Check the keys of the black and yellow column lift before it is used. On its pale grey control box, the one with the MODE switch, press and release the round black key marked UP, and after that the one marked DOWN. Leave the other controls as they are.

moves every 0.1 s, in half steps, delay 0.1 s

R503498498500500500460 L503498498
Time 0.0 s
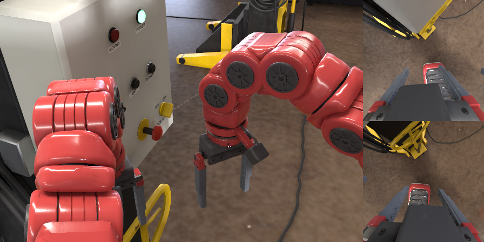C536 R518637373500600500591500542080e560575347 L470638356500600500591500542080e475576307

R500494503501498504460
R495490509503494507460
R488482520505488516460
R480476529507482525460
R476468537511478532460
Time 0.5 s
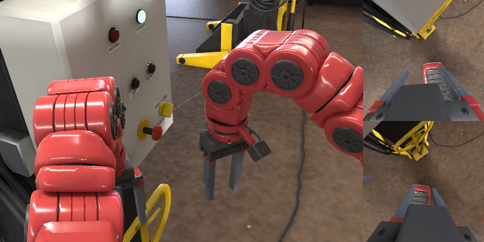C536 R517636374496600501590503544043e561575348 L470638356500600500591500542080e475576307

R473464540514474537472
R473460540516472539500
R470456537518472539500
R471458534518474539500
R471456534520476541500 L500498497
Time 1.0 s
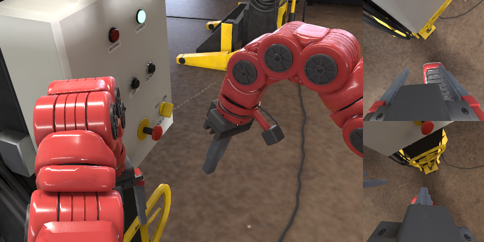C536 R511628383468595508575520563000e569580351 L470638356500600500591500542080e475576307

R472456532520476541500
R475458530522476541500
R477454529525480541500
R477454529525482541500
R480454526527484540500e507562497
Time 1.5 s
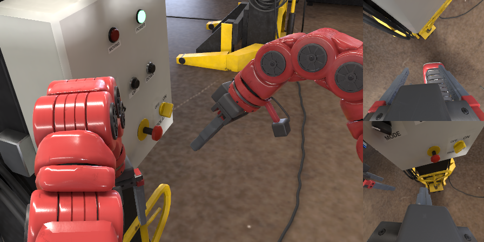C536 R505619390441579514556528578000e576589352 L470638356500600500591500542080e475576307

R480454526528486542500e497572493
R480454526530488540500e483578491
R481458528531490539500e483576491
R482460525533494538500
R483460524533496538500
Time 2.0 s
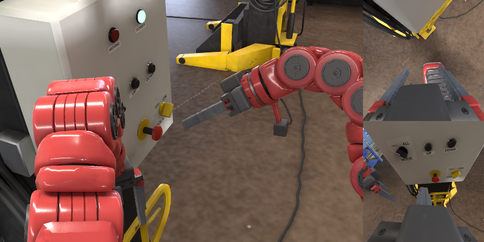C536 R501610396421558521542525587000e576602350 L470638356500600500591500542080e475576307

R483458521534498539500
R485460520534500537500
R484460518534504537500
R485460517536508535500
R486460514532508533500
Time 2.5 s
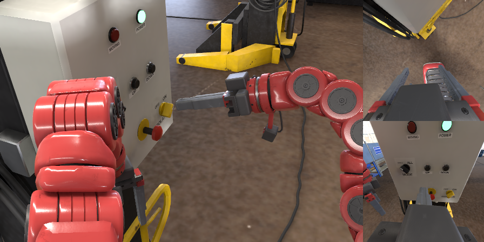C536 R498602401409529530535513593000e573615346 L470638355500600500591500542080e475576307

R489464512529510530500
R491474507523508522500
R495478504519508518500
R496486501512506511500
R499490498506504508500
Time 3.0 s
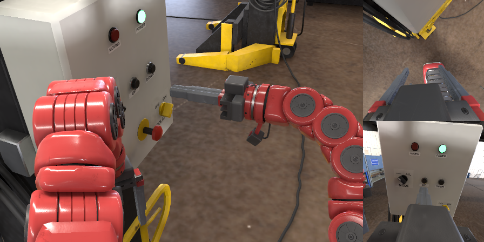C536 R495596404408503539539501592000e568624340 L470638356500600500591500542080e475576307

R499492498504502505500
hold
hold
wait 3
R502494496
R503494495
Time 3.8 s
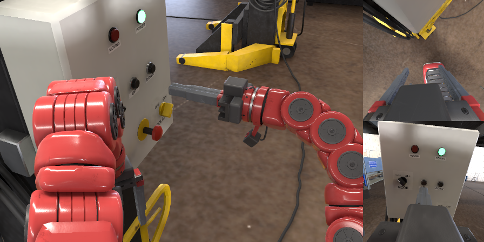C536 R495595404409500541541500591000e567626338 L470638355500600500591500542080e475576307

hold
hold
hold
R491498502
R481500508
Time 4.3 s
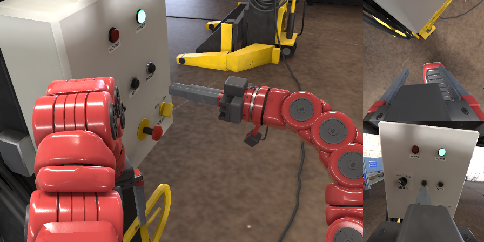C536 R495595404409500541541500591000e566626338 L470638355500600500591500542080e475576307

R466502515
R457506519
R450506524
R450506524
R456500522
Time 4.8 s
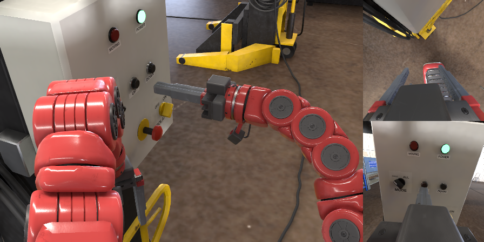C536 R486596408408500540540500592000e566624342 L470638356500600500591500542080e475576307

R463502517
R470500514
R473498511
R481498508
R484498505
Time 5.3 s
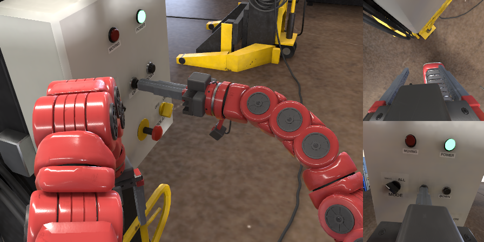C536 R478596412408500540540500592000e566620347 L470638355500600500591500542080e475576307

R488496504
R490496503
R490496503
hold
R494496502
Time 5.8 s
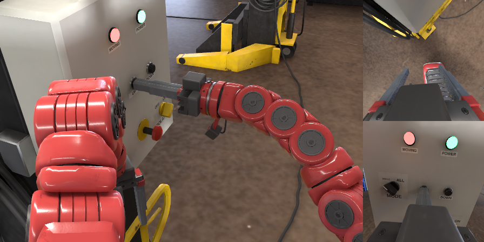C536 R477596412409500540540500591000e566618348 L470638355500600500591500542080e475576307

hold
hold
hold
hold
hold
